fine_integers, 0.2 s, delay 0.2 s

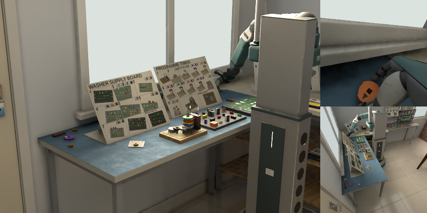R 230 691 795, -32 38 -87, 76 65 0, 40, tips 16 9 125, 15 84 125, 6 44 74. Base. Camera -2022 -1146 1625, 66 68 -31, 72 -70 -1
22996,69091,79505,-11150,-24151,-2983,3981,1568,906,12489,1480,8394,12517,635,4380,7394,0,0,0

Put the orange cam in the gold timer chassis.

22698,68795,79386,-11523,-23351,-3345,4240,1468,706,12389,1480,8593,12517,637,4382,7408,-1,0,1
